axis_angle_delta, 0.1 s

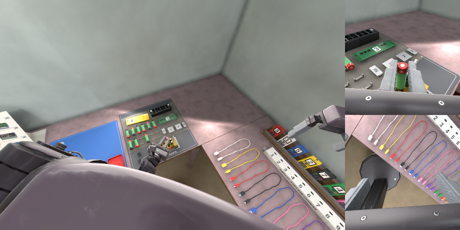R 417 -325 1256, 0 0 -100, 0 -100 0, 110. L 409 168 912, 96 -8 -26, -9 -100 0, 17. Base. Head 20 54. Camera 122 24 1608, 54 20 -81, 34 -94 0

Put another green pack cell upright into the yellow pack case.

right position: 0.0 0.0 0.0; rotation: -0.45 -0.89 -0.11 0.1
left position: 0.1 0.0 -1.1; gripper: 1.0
base: 0.0 0.0 0.0
